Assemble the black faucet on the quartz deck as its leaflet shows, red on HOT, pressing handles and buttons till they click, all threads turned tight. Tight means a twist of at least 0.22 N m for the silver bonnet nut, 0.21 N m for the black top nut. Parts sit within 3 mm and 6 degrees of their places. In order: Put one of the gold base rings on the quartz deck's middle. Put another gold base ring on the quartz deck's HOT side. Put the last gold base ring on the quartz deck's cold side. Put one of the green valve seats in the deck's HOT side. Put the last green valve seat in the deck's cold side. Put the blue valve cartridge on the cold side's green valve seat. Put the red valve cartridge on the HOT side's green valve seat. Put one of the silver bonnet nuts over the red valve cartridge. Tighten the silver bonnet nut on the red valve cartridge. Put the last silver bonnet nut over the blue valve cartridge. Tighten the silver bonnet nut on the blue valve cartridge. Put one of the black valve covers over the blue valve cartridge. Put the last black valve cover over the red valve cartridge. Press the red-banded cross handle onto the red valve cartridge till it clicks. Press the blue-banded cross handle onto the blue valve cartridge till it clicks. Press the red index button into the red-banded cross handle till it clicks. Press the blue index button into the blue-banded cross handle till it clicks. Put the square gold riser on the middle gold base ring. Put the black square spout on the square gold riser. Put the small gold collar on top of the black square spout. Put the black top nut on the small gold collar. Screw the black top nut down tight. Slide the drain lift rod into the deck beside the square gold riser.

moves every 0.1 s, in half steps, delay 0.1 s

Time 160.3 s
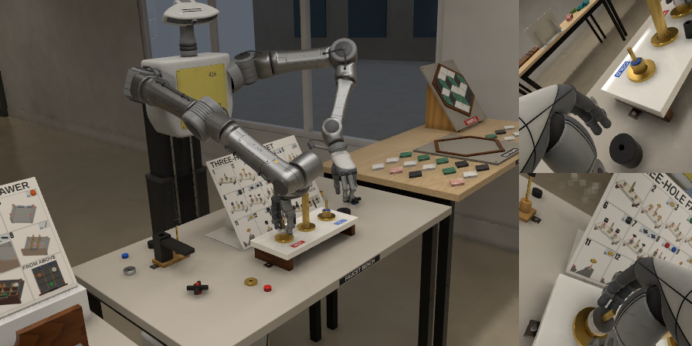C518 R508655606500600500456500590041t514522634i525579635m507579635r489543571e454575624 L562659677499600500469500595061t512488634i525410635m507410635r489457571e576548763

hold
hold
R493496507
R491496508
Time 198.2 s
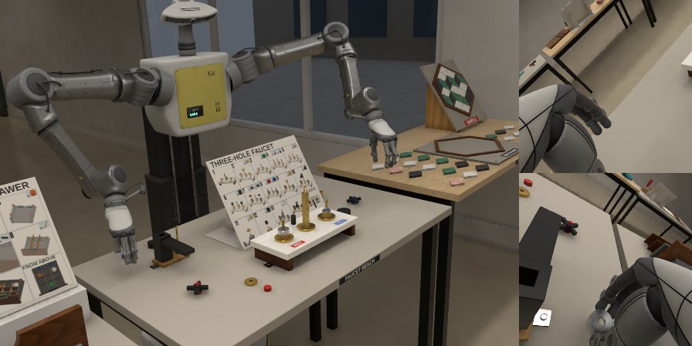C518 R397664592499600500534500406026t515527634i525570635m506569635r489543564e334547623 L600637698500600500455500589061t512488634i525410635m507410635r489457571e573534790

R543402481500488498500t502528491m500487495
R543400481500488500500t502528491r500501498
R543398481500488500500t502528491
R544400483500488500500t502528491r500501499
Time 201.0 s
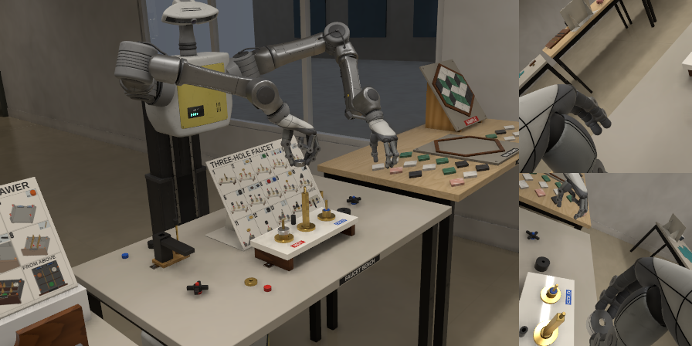C518 R525608614499600500596501529026t515527634i525570635m507570635r489547560e413531606 L601637698500600500455500589061t512488634i525410635m507410635r489457571e573534791

R555560564500474498500t502528491
R541572564500478498500t502528491
R533576566500482498500t501528491e564556518
R529578564500482498500t501528491e558556521
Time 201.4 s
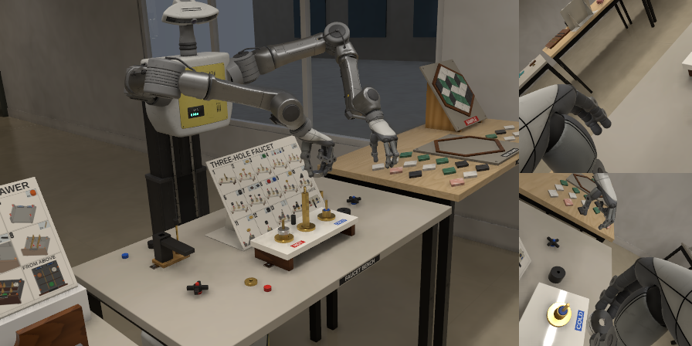C518 R537622628499600500588500547026t515527634i525570635m507570635r489547560e430543609 L601637698500600500455500589061t512488634i525410635m507410635r489457571e573534791

R528574562500482498500t501528491e556560523
R525564555500486498500t501528491
R516550538500490498500t501528491
R508538523500494498500t501528491
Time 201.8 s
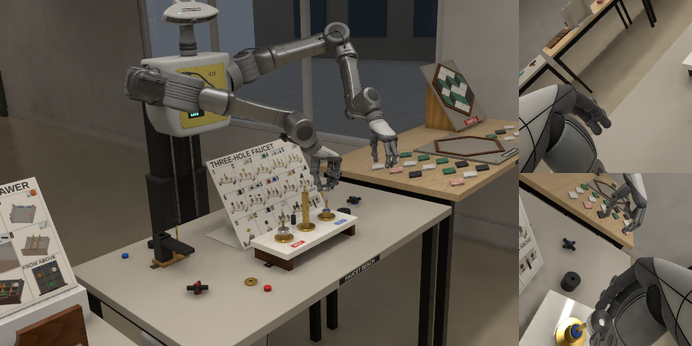C518 R544638641500600500582500557026t515527634i525570635m507570635r489547560e442553614 L601637698500600500455500589061t512488634i525410635m507410635r489457571e573534791

R500528510t501528491
R496522503t501528491
R496512501t501528491
Rt501528491
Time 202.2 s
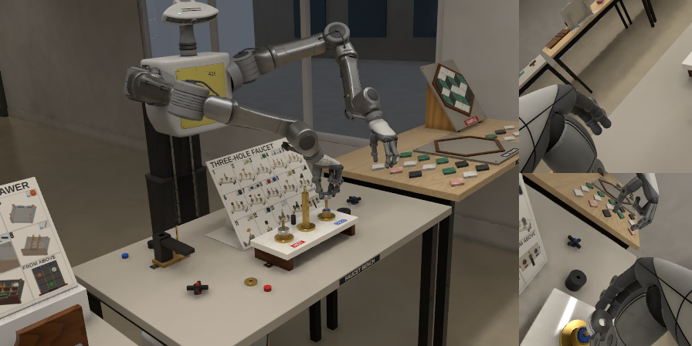C518 R544644642500600500581500558026t515527634i525570635m507570635r489547560e445559615 L601637698500600500455500589061t512488634i525410635m507410635r489457571e573534791

Rt501528491
Rt501528491
Rt501528491
Rt501528491
R494498499t501528491
Rt501528491
R494496501t501528491
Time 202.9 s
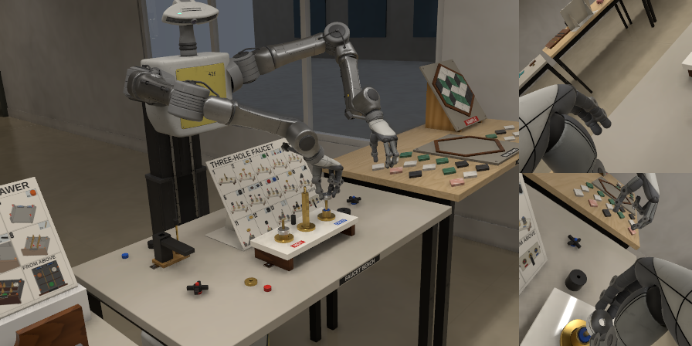C518 R544644642500600500581500558026t515527634i525570635m507570635r489547560e444560615 L601637698500600500455500589061t512488634i525410635m507410635r489457571e573534791

Rt501528491
Rt501528491
Rt501528491
R498504498t501528491
R498512498t501528491
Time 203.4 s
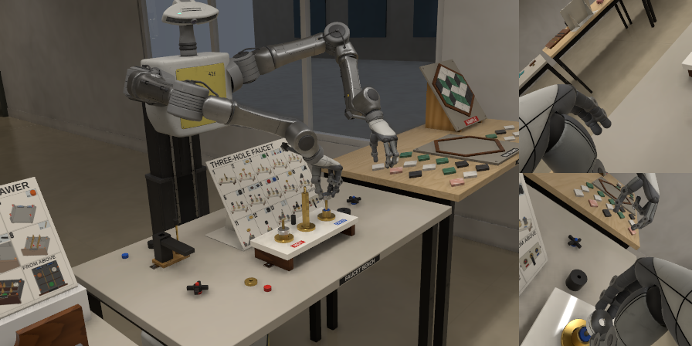C518 R544644642500600500581500558026t515527634i525570635m507570635r489547560e444559615 L601637698500600500455500589061t512488634i525410635m507410635r489457571e573534791

R498514498t501528491
R498514500t501528491
R496512501t501528490
R496508501t501528490e511508506
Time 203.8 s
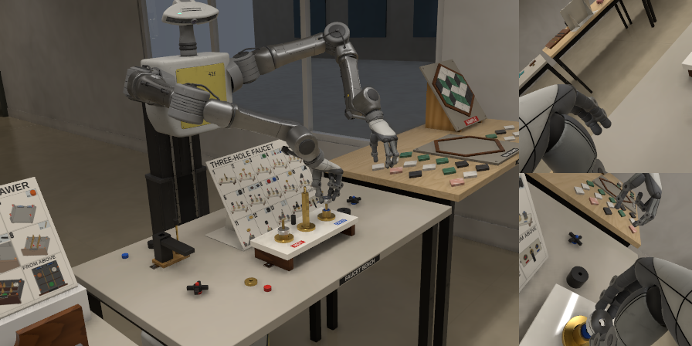C518 R544647642500600500581500558026t515527634i525570635m507570635r489547560e445562615 L601637698500600500455500589061t512488634i525410635m507410635r489457571e573534791

R496506501t501528491
R496504503t501528491
R496504503t501528491
Rt501528491
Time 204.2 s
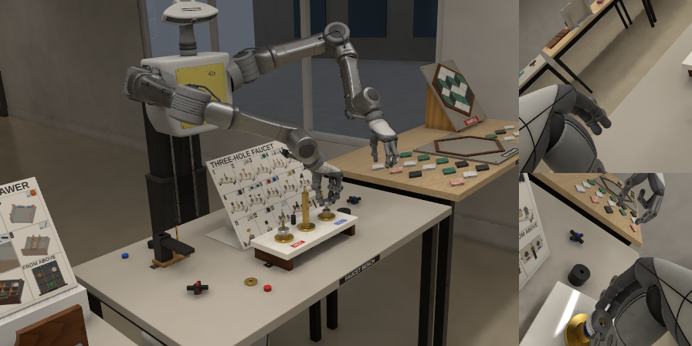C518 R544650642500600500581500558026t515528634i526570635m507570635r489547560e445563616 L601637698500600500455500589061t512488634i525410635m507410635r489457571e573534791

Rt500528491
R496496501t500528491
Rt500528491
R496508501t500528491
R496524501t500528491
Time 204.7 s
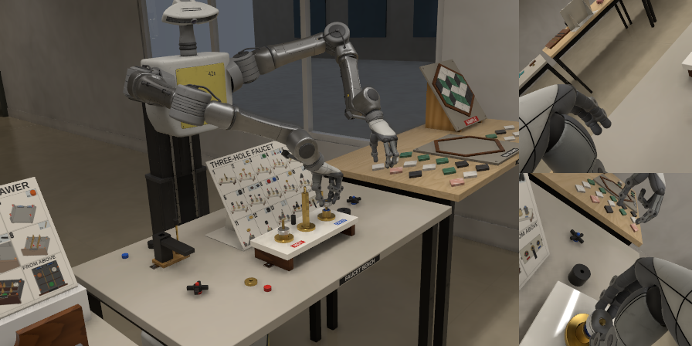C518 R544650642500600500581500558026t515528634i526570635m507570635r489547560e445563616 L601637698500600500455500589061t512488634i525410635m507410635r489457571e573534791

R496528501t500528491
R496520501t500528491
R498508500t500528491
R498502500t500528491i499486496
